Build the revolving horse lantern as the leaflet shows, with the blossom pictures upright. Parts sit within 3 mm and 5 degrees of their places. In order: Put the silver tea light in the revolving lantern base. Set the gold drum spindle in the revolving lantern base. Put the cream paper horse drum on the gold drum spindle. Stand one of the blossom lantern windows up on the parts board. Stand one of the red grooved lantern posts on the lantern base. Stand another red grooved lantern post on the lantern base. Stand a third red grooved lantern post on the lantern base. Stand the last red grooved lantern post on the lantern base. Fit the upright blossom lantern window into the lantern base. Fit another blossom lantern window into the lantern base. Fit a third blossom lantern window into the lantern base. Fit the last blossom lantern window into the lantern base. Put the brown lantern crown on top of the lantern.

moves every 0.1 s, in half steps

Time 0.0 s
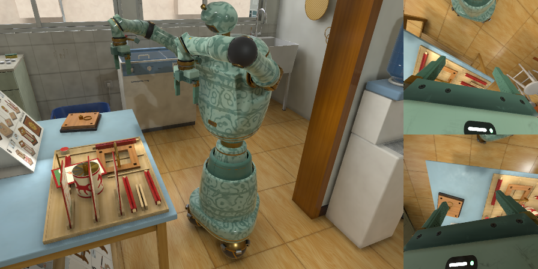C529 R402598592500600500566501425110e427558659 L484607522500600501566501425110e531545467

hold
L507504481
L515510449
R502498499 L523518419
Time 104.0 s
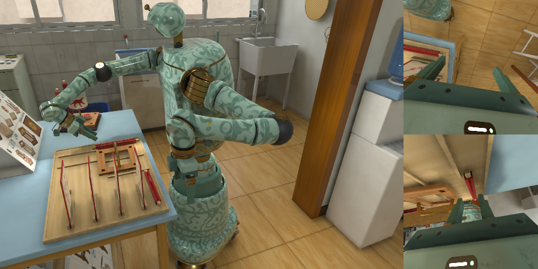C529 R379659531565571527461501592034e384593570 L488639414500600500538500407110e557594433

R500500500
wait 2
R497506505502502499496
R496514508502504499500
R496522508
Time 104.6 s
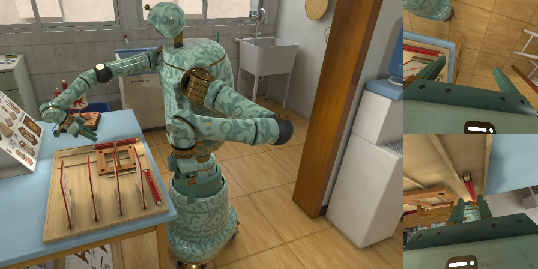C529 R379661531566570526463500593030e384594570 L488639414500600500538500407110e557594433

R499526504
R501532502
R500538500
R500534500
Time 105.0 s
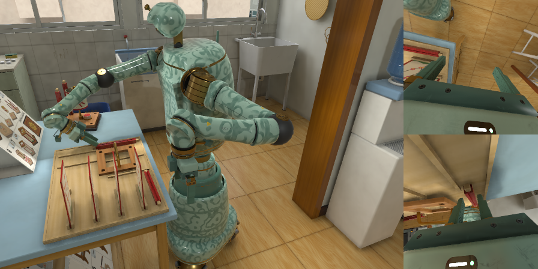C529 R379668532566570526463500593030e386599567 L488639414500600500538500407110e557594433

R500526500
R500514500
hold
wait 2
R501498502500500500470
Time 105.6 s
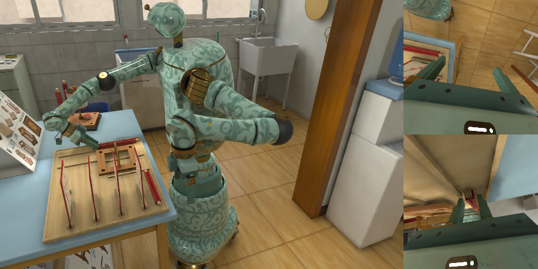C529 R379671532566570526463500593030e388602565 L488639415500600500538500407110e557594433

hold
hold
R500500500
hold
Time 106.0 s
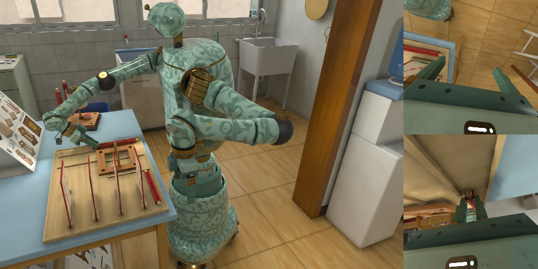C529 R379671532566570526463500593019e388602565 L488639415500600500538500407110e557594433

hold
R500484500
R501468502
R495452510490496501500
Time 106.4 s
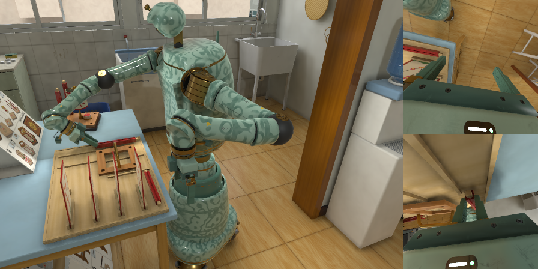C529 R378668532566570527463500593019e386600567 L488639414500600500538500407110e557594433

R492444519480492502500
R484440535466488506500
R479442547456484508500e469456625
R476440550451480509500e482464628
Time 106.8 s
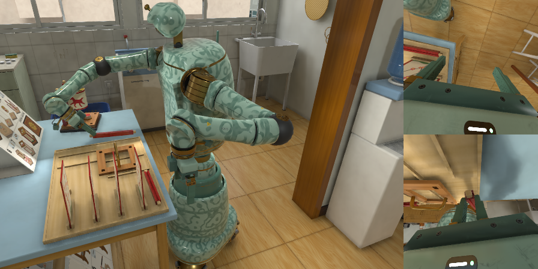C529 R375656538560578516454518587019e379589588 L488639414500600500538500407110e557594433

R476442550451478511500
R476442550454476513500
R476444550454476515500
R474446550455476516500
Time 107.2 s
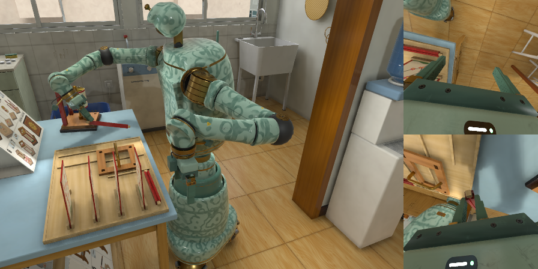C529 R369644548551586496438540567019e379582612 L488639414500600500538500407110e557594433

R474446550455476518500
R475446548458476520500
R475448548459476522500
R476450550459476523500
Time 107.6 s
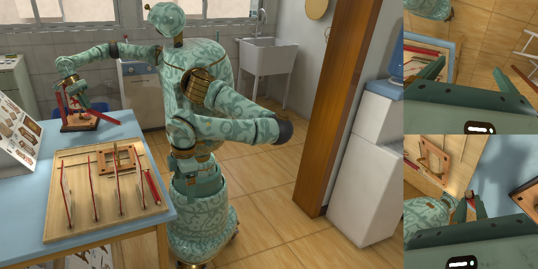C529 R364633559540588476421547540019e385579631 L488639415500600500538500407110e557594433

R474450550460476525500
R474450550462476527500
R473452548463476529500
R473454548463476529500
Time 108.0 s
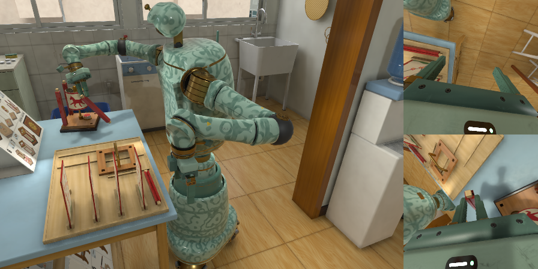C529 R358623569529586457408537513019e393579645 L488639415500600500538500407110e557594433

R474458550464476530500
R474466550465478534500
R476474550467478536500
R479484545470482532500
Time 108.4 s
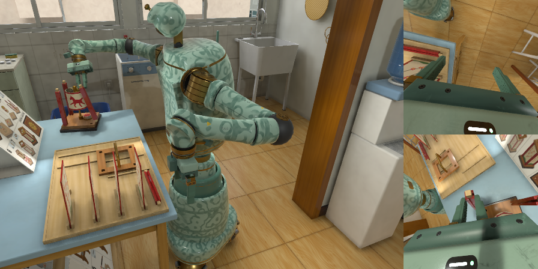C529 R352616580517578439402514490019e402580655 L488639415500600500538500407110e557594433

R481494538475486527500
R488506523486492515500
R496514508495496506500
R500514500
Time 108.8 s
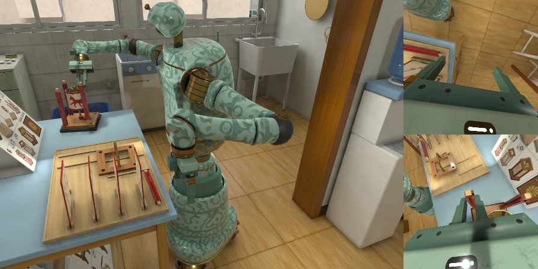C529 R349616585512572431402500482019e406581659 L488639415500600500538500407110e557594433

R502510499
hold
hold
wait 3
R501500502
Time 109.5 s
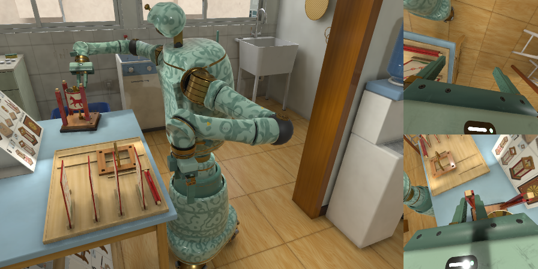C529 R349618585512572432402500482019e406582659 L488639415500600500538500407110e557594433

R502500506
R503500510
R503498510
R503498510
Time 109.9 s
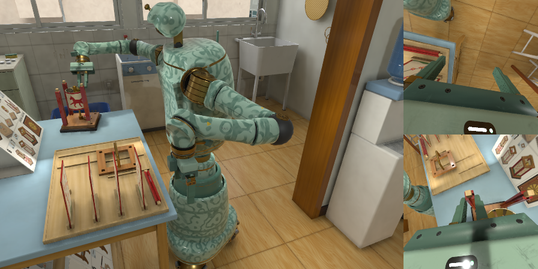C529 R350618586512572431402500482019e407582659 L488639415500600500538500407110e557594433

R503500510
R504500511
R504502511
R503502510
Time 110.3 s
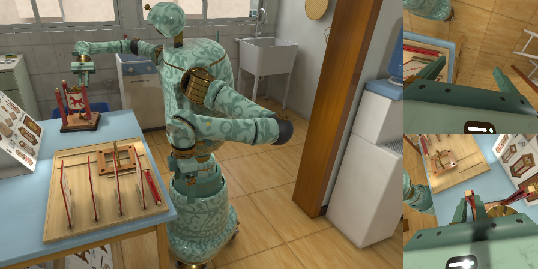C529 R350618588512572431402500482019e408582660 L488639415500600500538500407110e557594433

R503502510
R502502508
R501506504
R501508502
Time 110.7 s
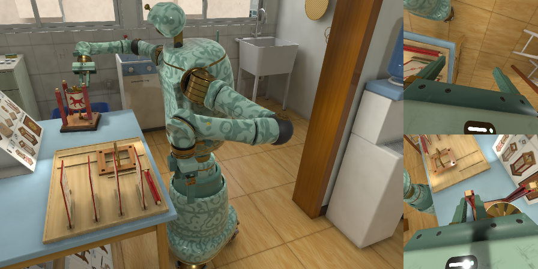C529 R351619590512572432402500482019e409582661 L488639415500600500538500407110e557594433

R502508499
R502508499
R502510499
R500510500
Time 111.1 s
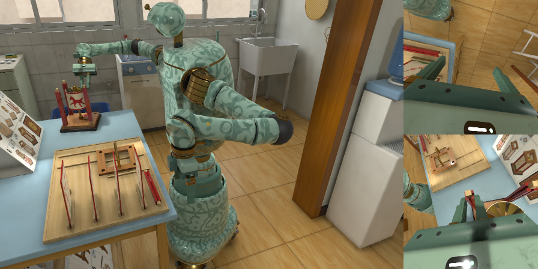C529 R351621590512572432402500482019e409582661 L488639415500600500538500407110e557594433

R500508500
R501508502
R501510502
R501510502
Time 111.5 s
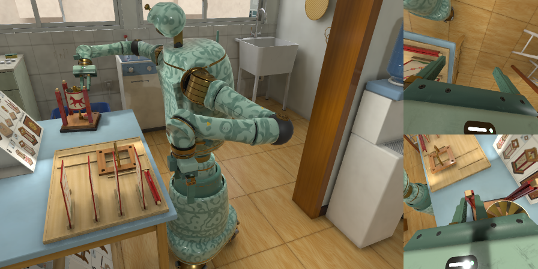C529 R351623590512572431402500482019e409583661 L488639415500600500538500407110e557594433

R502510499
R502506499
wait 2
R500500500
R500504500
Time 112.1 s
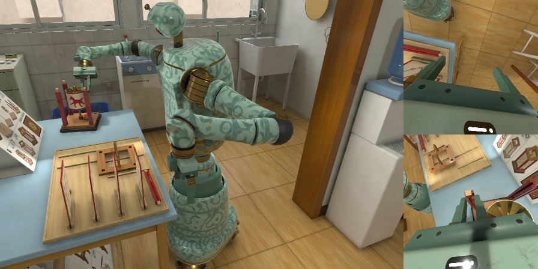C529 R351625590512572431402500482019e409583661 L488639415500600500538500407110e557594433

hold
R500500500
hold
hold
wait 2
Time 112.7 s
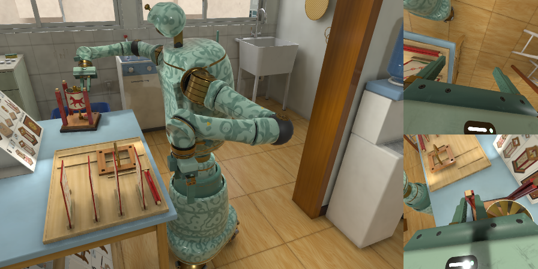C529 R351625590512572431402500482019e409583661 L488639415500600500538500407110e557594433

hold
R500500500500500500511
hold
hold
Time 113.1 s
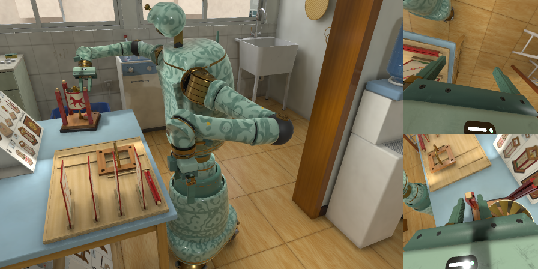C529 R350625590512572431402500482030e409583661 L488639415500600500538500407110e557594433

R503498501
hold
hold
hold
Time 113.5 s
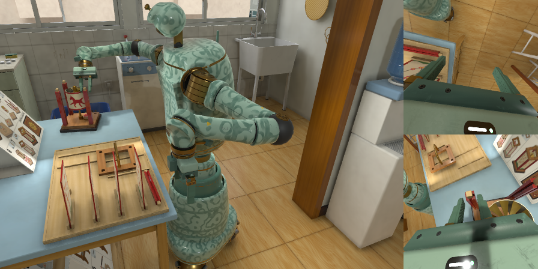C529 R351625590512572431402500482030e409583661 L488639415500600500538500407110e557594433

hold
R500494500
R500472500
R500446500
